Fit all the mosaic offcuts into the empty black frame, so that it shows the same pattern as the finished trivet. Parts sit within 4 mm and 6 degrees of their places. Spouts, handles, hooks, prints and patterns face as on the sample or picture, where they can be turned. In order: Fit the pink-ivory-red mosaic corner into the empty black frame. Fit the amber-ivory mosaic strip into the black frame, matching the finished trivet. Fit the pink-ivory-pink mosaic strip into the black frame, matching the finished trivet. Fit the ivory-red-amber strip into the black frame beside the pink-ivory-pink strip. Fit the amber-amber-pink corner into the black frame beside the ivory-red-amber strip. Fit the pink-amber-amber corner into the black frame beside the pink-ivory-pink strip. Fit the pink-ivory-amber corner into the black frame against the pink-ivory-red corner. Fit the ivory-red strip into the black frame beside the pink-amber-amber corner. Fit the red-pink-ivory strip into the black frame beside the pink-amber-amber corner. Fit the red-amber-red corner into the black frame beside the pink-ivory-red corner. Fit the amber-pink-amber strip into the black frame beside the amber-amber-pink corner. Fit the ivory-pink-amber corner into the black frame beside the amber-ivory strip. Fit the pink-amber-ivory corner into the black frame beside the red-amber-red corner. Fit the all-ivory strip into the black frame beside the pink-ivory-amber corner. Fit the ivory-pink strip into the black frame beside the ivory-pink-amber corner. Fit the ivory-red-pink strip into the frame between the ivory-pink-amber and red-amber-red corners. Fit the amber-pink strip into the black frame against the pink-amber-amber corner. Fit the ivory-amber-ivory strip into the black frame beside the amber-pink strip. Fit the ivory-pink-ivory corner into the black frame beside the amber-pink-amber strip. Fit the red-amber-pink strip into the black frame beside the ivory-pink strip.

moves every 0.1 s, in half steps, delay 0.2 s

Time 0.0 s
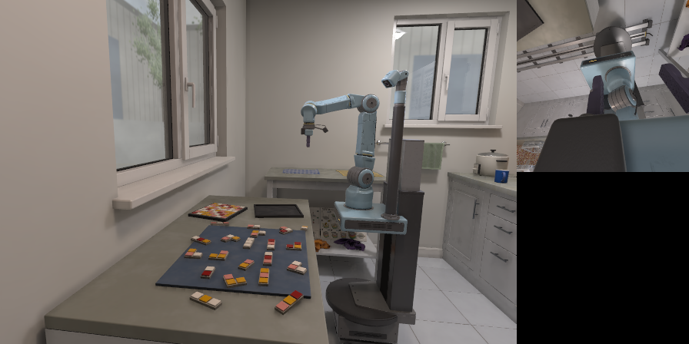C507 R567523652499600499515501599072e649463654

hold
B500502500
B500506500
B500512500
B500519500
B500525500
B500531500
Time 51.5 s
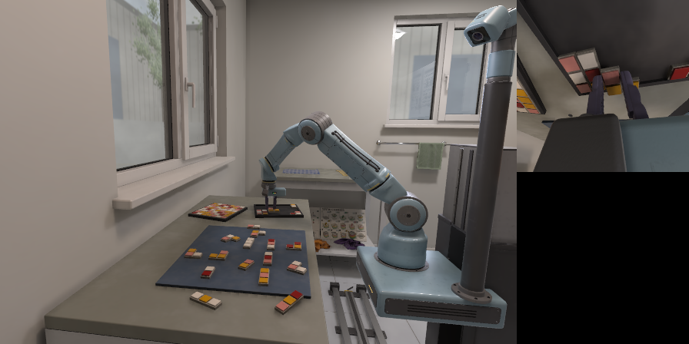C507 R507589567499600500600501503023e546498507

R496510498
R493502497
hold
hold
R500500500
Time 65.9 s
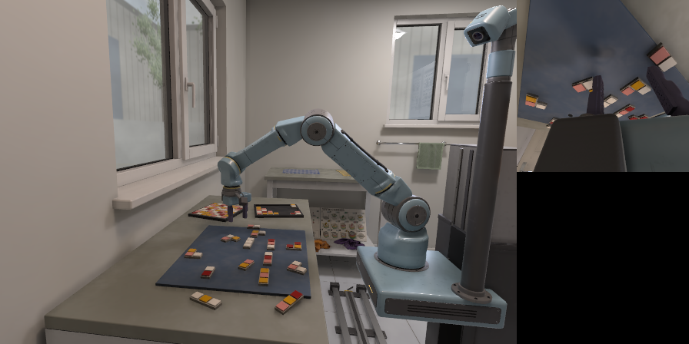C507 R470583499499600500572501569057e541497474

R485512448498486501500
R491522472500494500500
R496524491500498500500
R501520497
R500512500
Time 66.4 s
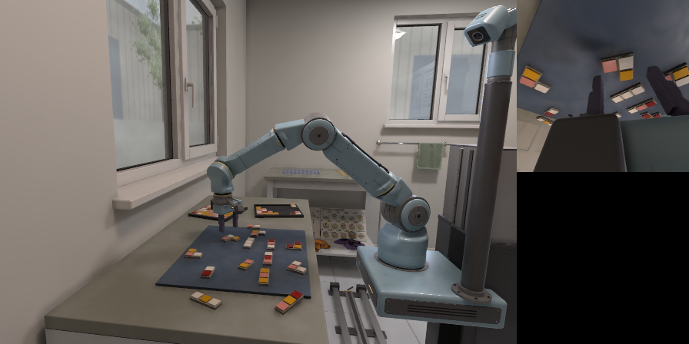C507 R465585480499600500561501580057e539501466

R500504500
hold
hold
hold
hold
hold
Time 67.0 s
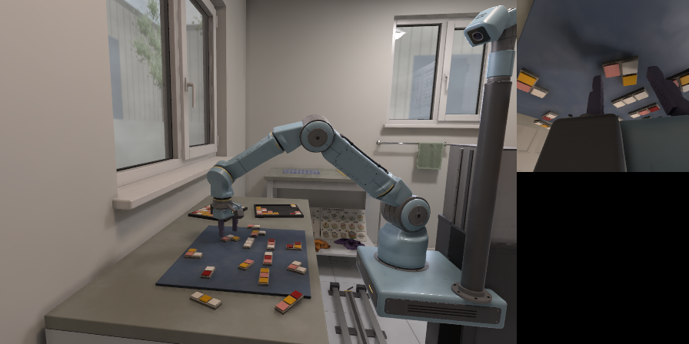C507 R465588480499600499560501580057e538502466

hold
R500502500
R500506500
R500512500
R500516500500502500500
R500514500
R500512500
R500508500
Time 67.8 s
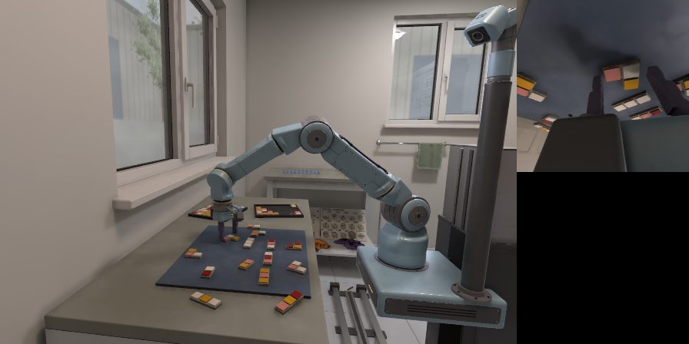C507 R465591480499600499561501579057e537503466

R500506500500500500487
hold
hold
hold
hold
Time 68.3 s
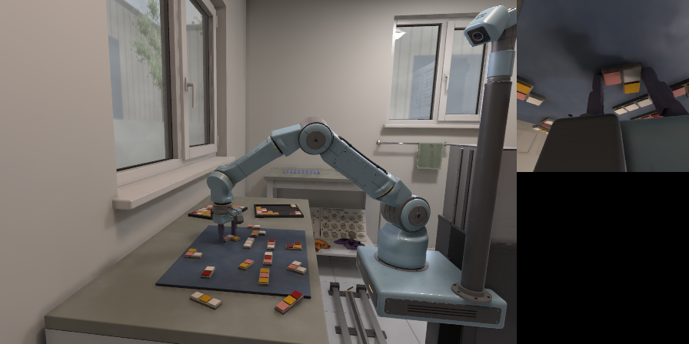C507 R465592480499600499561501579049e537503466

hold
R500498500500500500494
R500496500
R500490500
R502476503500498500500
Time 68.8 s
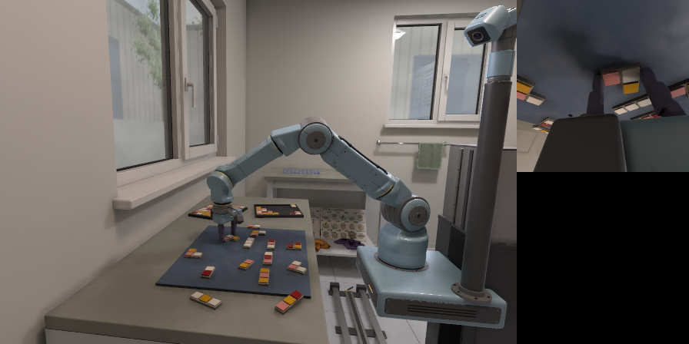C507 R465592480499600499561501579048e537503466

R508464509
R520462523500494500500
R532468539500490500500
R550478558500484500500
R563490574500482500500e534462533
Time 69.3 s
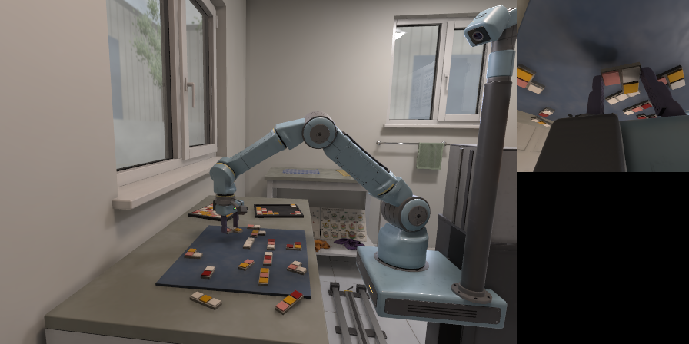C507 R468585483499600499558501581048e540499468

R569496584502480499500
R574500588501478497500
R575500589499478498500
R575500589500478500500
R575498589500476500500
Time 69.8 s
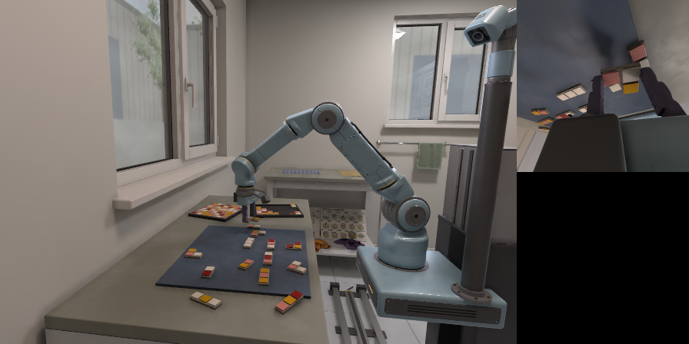C507 R486583505500600499542501591048e549489478

R574498588502476499500
R573500591502478499500
R574500588500478500500
R574500588500478500500
R571498587500478500500
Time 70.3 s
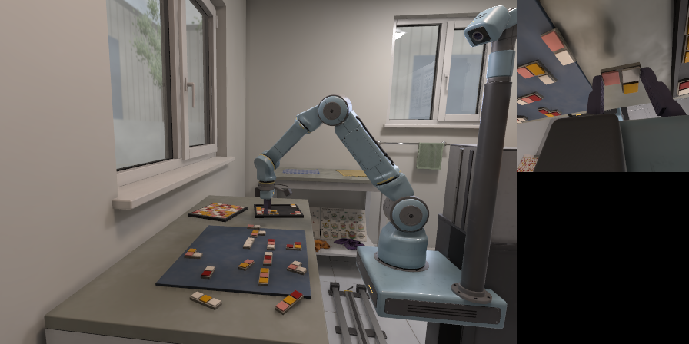C507 R506583530500600500522500598048e559482492

R569500584500478500500
R566502579500480500500
R555504567502484499500
R542508549502488499500
R523518528500492500500
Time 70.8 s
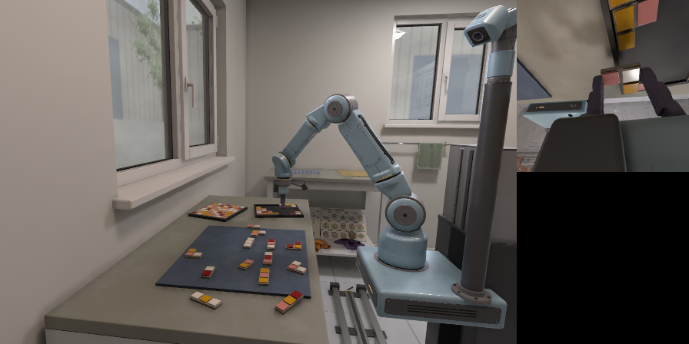C507 R524583553500600500502500600048e568480506

R510526512
R503524505
R501514502
R500506500
hold
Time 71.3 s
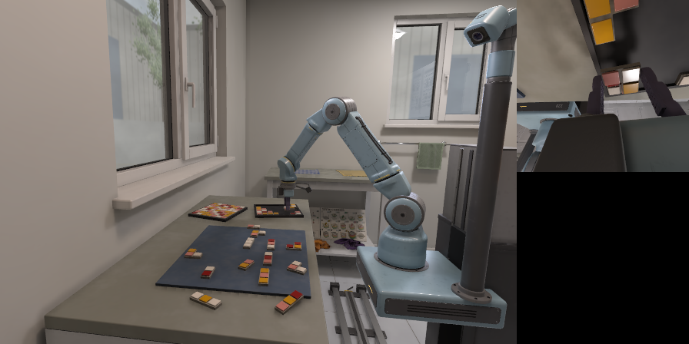C507 R529588558500600500497500600048e568482512

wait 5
R500502500
R500504500
R500506500499500498500
R500508500499502498500
R500512500
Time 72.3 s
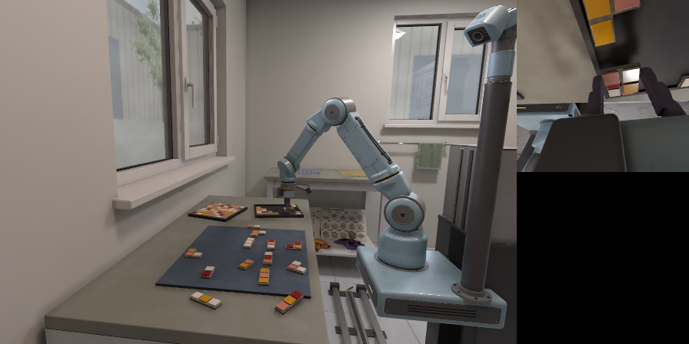C507 R529589558500600500498500600048e568483513

R502514499
R502512496
R504510495
hold
R501502497
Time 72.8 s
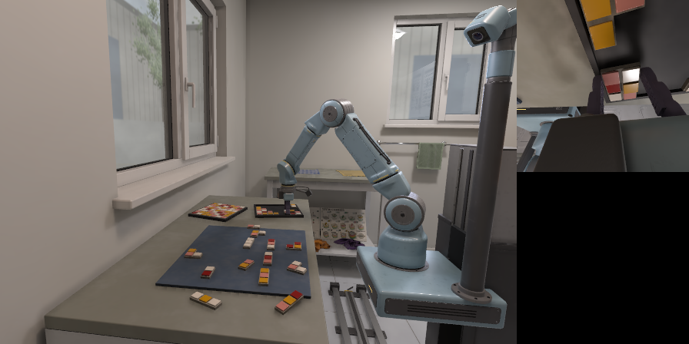C507 R529592558501600500498500600048e567484514

hold
hold
R501500497499500498510
R501500497499500498504
hold
hold
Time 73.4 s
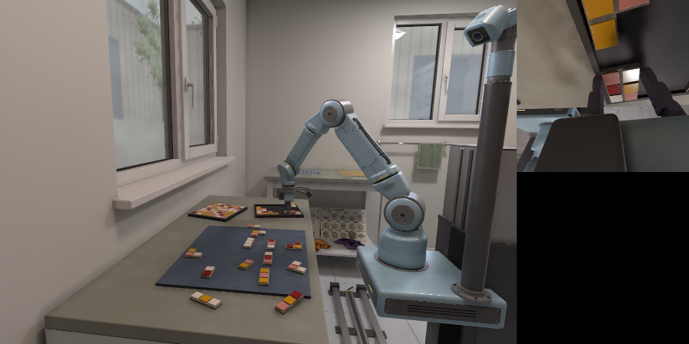C507 R529593558501600500498500600049e566484514

hold
hold
hold
hold
hold
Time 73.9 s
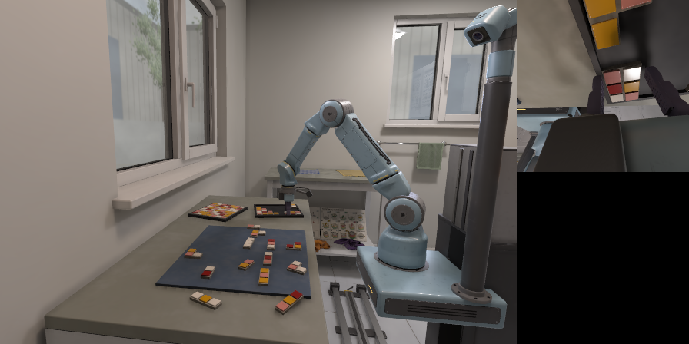C507 R529593557501600500498501600053e566484514

R500498500
R500496500
R500492500
R499484498500500500479
R496470493500502500500
R490464480500508500500
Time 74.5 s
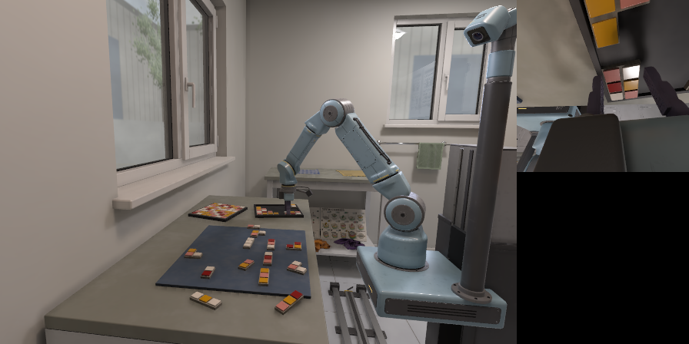C507 R529591558501600500498500600052e567484513

R480464463500514500500
R466472441500524500500
R454484418500532500500
R447496404500538500500
R442500397500540500500e472500432
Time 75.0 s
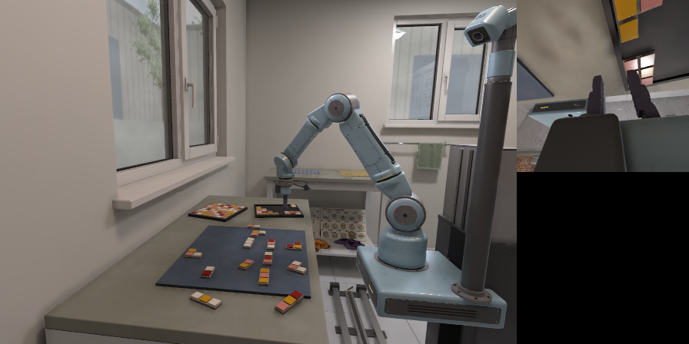C507 R524583547501600499512501599032e568479505

R441500395500542500500
R441500395500542500500
R441500395500542500500
R441500395500542500500
R441500395500542500500
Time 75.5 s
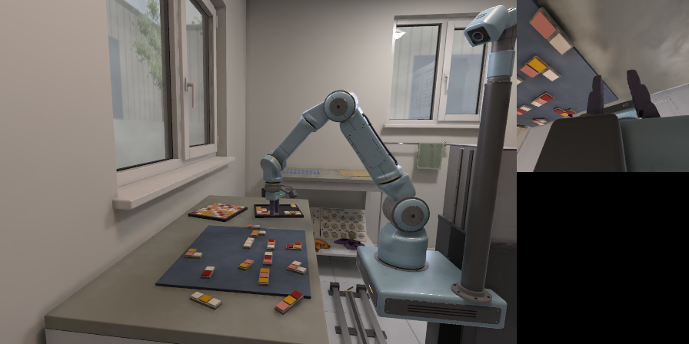C507 R508583519500600499549501587032e562479488

R440500393500542500500
R438502395500542500500
R438502395500542500500
R442500397500542500500
R441500395501542502500
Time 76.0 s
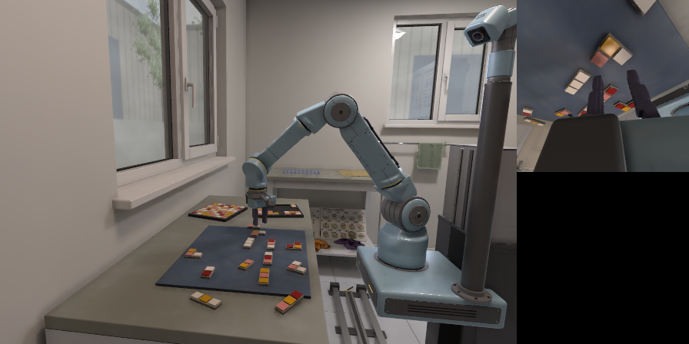C507 R492583489500600499579500562032e556484470

R441500395501542502500
R439502396498542501500
R440500398498542501500
R439500396501542502500
R441500395501542502500e475562435
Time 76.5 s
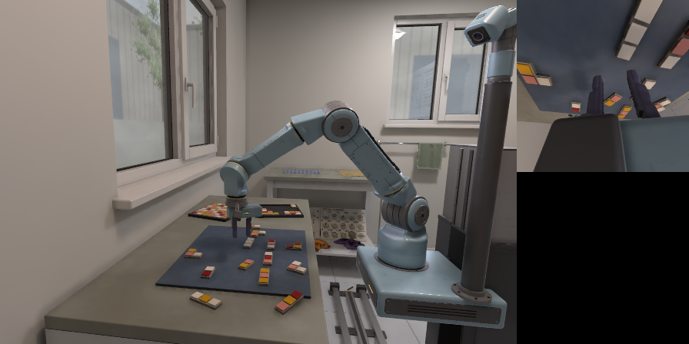C507 R477583460499600499596501526032e549493451

R443502401500540500500e473566444
R450502413498534501500e473562458
R461506433499526503500
R473512455501518502500
R485524477500510500500
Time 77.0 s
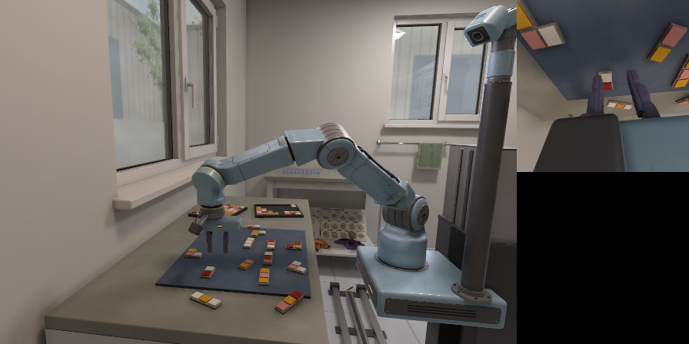C507 R463583434499600500600501491032e542510436

R493526493498504501500
R497518499498502501500
R500510500
hold
hold
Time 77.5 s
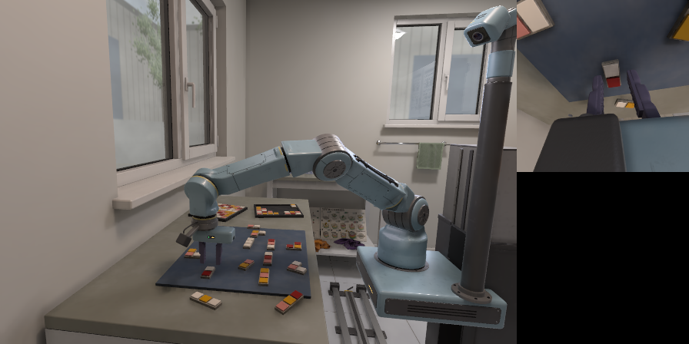C507 R460588429499600500599501484032e539517433

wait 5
R500504500
R497506499500502500500
R497510499
R499514498
R500514500
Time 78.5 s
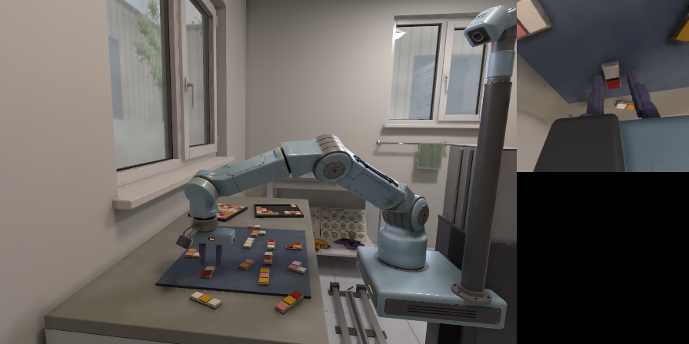C507 R460589429499600500599501483032e539517433

R500512500
R500508500
R500504500500502500487
R500502500
R500500500500500500500
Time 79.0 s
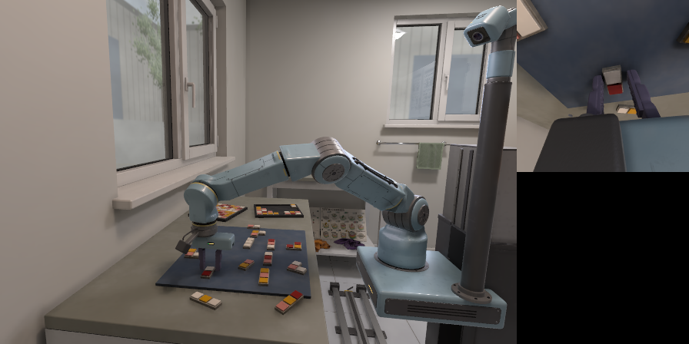C507 R459592429499600499599501483032e538519432

hold
hold
R500496500500500500494
R501490502
R501476504
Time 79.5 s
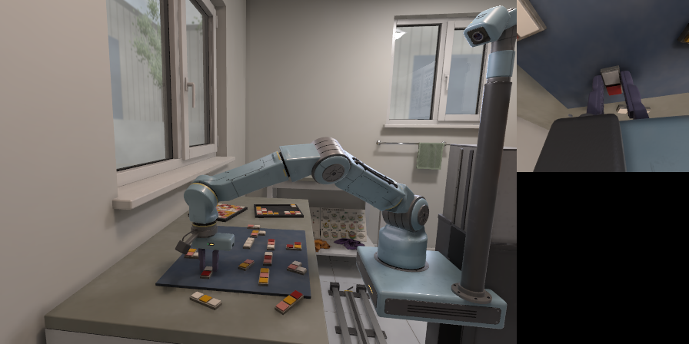C507 R459592429499600499598501483024e538519432

R503466512
R510464529500498500500
R518466550
R526478576500498500500
R533490598500496500500
